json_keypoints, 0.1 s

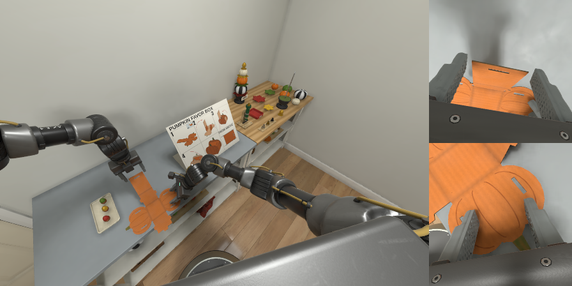R 470 117 17, 0 67 -74, 100 0 0, 54. L 568 269 121, 1 0 -100, 44 -90 0, 75. Base. Camera 127 -19 717, 67 -16 -72, -23 -97 0
{"right": {"points": [470.2, 36.8, 105.7, 433.5, 117.5, 16.8, 507.5, 117.5, 17.0]}, "left": {"points": [567.2, 268.8, 240.7, 588.8, 226.2, 120.8, 546.9, 311.4, 120.6]}, "base": [0.0, 0.0, 0.000]}

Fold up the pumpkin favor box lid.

{"right": {"points": [470.4, 36.9, 103.4, 433.7, 117.1, 14.0, 507.7, 117.0, 14.2]}, "left": {"points": [568.3, 268.0, 235.9, 589.0, 225.6, 115.8, 547.0, 310.8, 116.0]}}
